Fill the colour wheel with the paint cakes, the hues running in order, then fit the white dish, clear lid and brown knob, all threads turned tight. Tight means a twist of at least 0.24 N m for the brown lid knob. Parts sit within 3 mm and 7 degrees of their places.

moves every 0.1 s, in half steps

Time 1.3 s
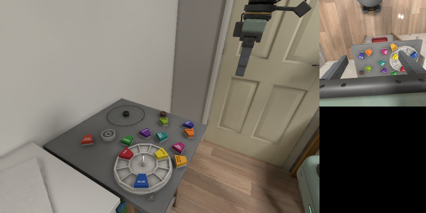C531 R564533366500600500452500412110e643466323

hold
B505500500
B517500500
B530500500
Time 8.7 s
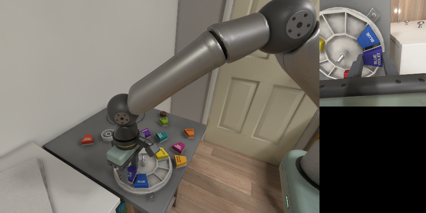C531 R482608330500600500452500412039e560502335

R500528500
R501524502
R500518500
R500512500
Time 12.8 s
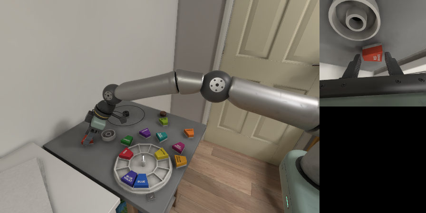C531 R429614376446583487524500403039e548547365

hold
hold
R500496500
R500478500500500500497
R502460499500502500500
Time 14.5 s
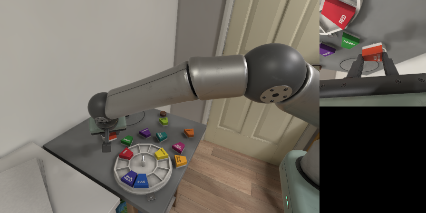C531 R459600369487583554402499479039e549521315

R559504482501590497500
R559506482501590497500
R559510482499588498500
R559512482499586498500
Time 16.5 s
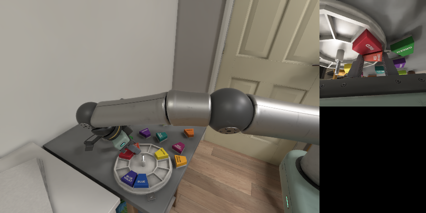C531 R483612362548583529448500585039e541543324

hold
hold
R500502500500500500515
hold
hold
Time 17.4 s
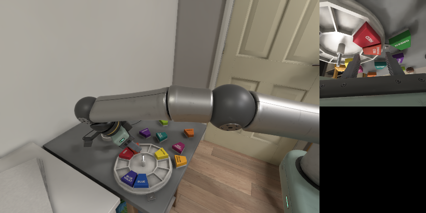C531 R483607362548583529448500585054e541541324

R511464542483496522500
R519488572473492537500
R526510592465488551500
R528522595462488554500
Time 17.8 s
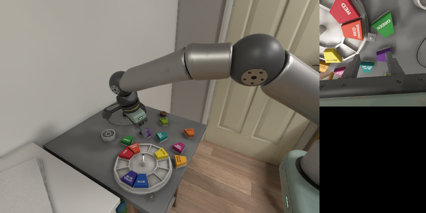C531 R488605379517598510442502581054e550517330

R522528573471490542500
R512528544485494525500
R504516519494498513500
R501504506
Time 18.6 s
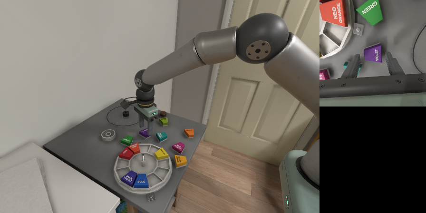C531 R490611388500600500439500579054e556509342

R500530500
R500520500
hold
hold
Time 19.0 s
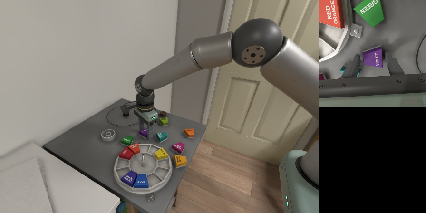C531 R490615388500600500439500579054e555511343

R500500500
hold
R500500500500500500483
hold
hold
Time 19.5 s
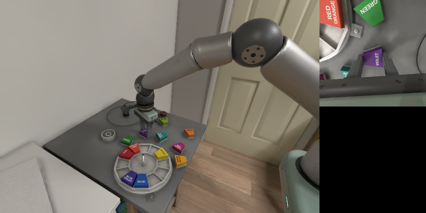C531 R490615388500600500439500579039e555511343

hold
R500498500
R500480500500500500497
R501460497500498500500
R497456483500486500500
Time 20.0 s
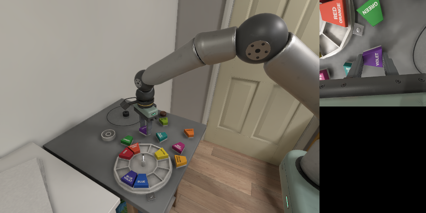C531 R490609387500600500437500578039e556509342

R489466462499470498500
R480472431499444498500
R473474407500424500500
R471480394500414500500
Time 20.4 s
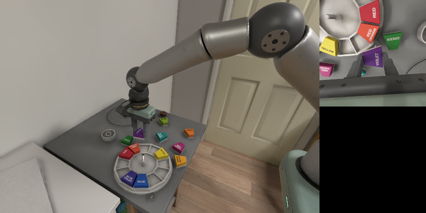C531 R486604373500600500412500548039e558505337

R471488394500412500500
R471494394500414500500
R471498394500416500500
R473506407500424500500
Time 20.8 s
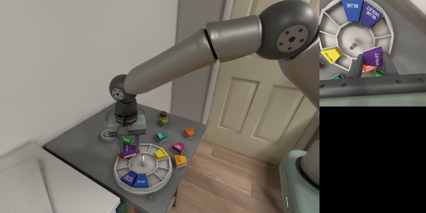C531 R479602347500600500403500476039e558504331

R481512423500436500500
R486516448498456501500
R490516467498474501500
R496510486500488500500
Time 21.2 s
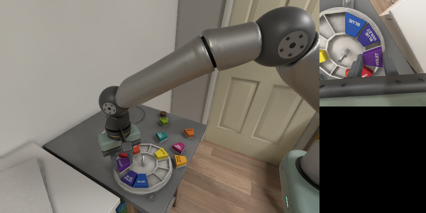C531 R476606337500600500414500448039e556506328

hold
R500500500
hold
R500502500
R500512500
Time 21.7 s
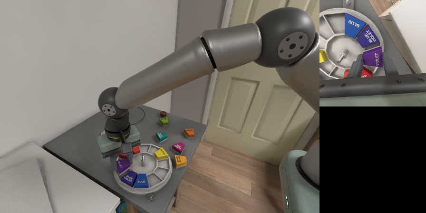C531 R476606337500600500414500448039e556507328

R500524500
R502528499
R500524500
R500518500
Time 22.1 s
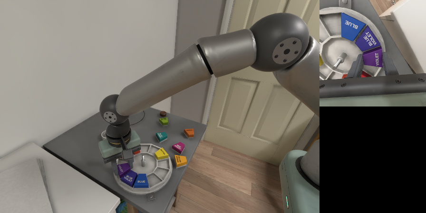C531 R476611337500600500414500448039e555509328

R500512500
hold
R500502500
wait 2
R501502502500500500515
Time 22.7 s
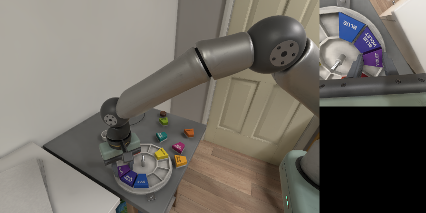C531 R476613337500600500414500448039e554510328

hold
R500500500
hold
R500488500
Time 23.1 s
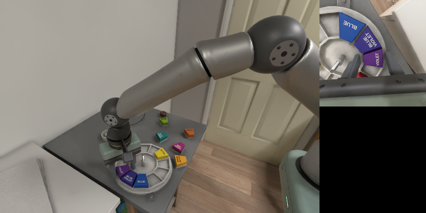C531 R476613337500600500414500448054e554510328

R500470500
R499462510500496500500
R496466525500490500500
R494476552500478500500
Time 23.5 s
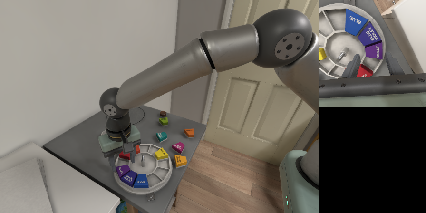C531 R475606339500600500416500445054e556507330

R492482581500464500500
R491492603500456500500
R490500606500452500500
R490508598500456500500
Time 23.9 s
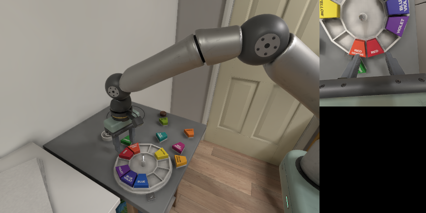C531 R474604357500600500434500425054e555510342

R492516586500462500500
R492520565500470500500
R495522542500482500500
R497518523500490500500
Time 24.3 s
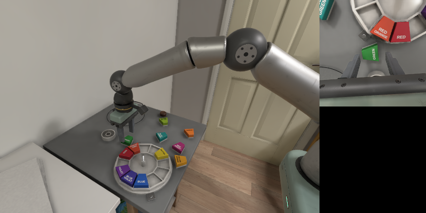C531 R472608375500600500457500410054e553517352

R500508507
R501502502
hold
hold
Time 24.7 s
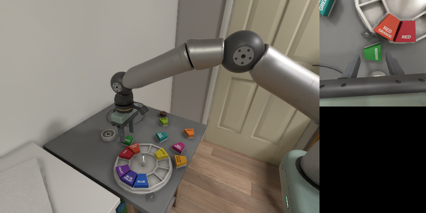C531 R472609376500600500459500409054e553518352

R500516500
R500530500
R500530500
R500518500
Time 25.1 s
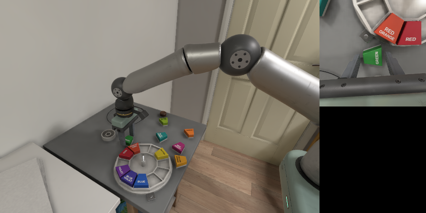C531 R472614376500600500459500409054e552520353

R500510500
hold
hold
hold
R500500500500500500483
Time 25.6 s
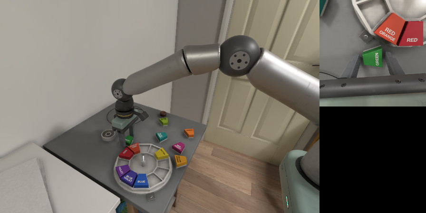C531 R472615376500600500459500409054e552521353

hold
hold
hold
R500488500
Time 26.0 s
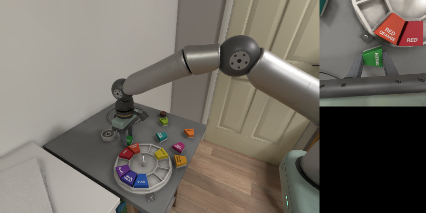C531 R472615376500600500459500409039e552521353

R500468500500500500497
R508450493501492502500
R517440481500480500500
R535440461500458500500
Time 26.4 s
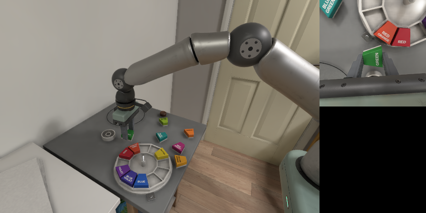C531 R474605374500600500465500406039e555514352

R557448439500430500500
R569458425502414499500
R572474421502412499500
R574490420499410498500
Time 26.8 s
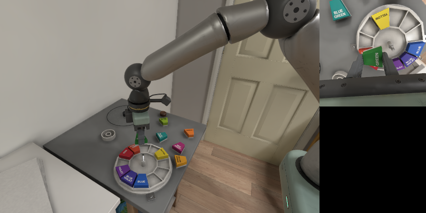C531 R490596356499600501533501406039e568496348

R574502420499410498500
R566514427500418500500
R559526435500426500500
R545534450499444498500
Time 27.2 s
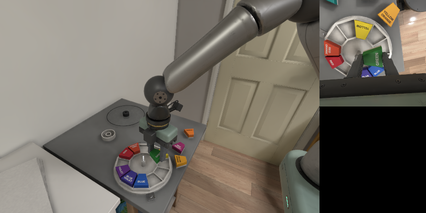C531 R504600341499600500581501441039e576488346

R527540468499464498500
R516532484499480498500
R508514493
hold
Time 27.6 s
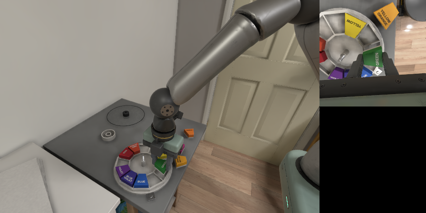C531 R507606337500600500588500452039e576489346

hold
R498514501
R498528501
R499530498
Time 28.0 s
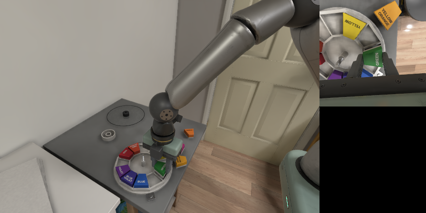C531 R507609338500600500587500451039e574490346

R500522500
R500516500
R500512500
R500506500
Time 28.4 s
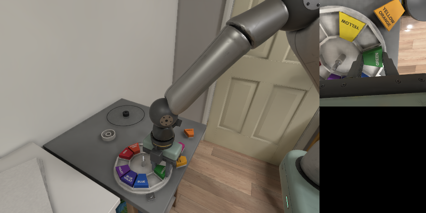C531 R507613337500600500587500452039e572492346

hold
hold
R500500500500500500511
hold
hold
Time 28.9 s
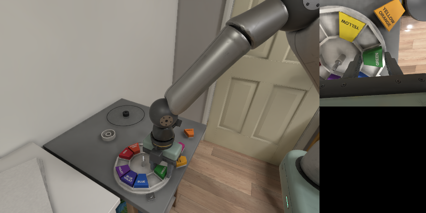C531 R507613337500600500587500452050e572492346

hold
R500490500
R500470500
R524462516501478502500
